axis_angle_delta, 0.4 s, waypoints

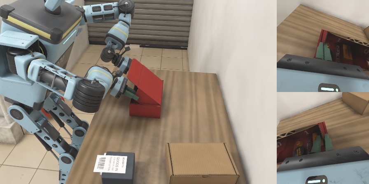R 490 -103 115, 87 -3 -50, -6 -100 -5, 14. L 487 107 120, 87 0 -50, 3 -100 6, 2. Base. Camera 605 -1030 799, -9 81 -58, 99 12 1

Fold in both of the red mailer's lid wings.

right position: -0.8 0.0 0.4; rotation: -0.60 0.59 -0.54 0.2; gripper: 2.4
left position: 0.1 0.0 0.1; rotation: 0.68 -0.66 -0.33 0.5; gripper: 0.0
base: 0.0 0.0 0.0
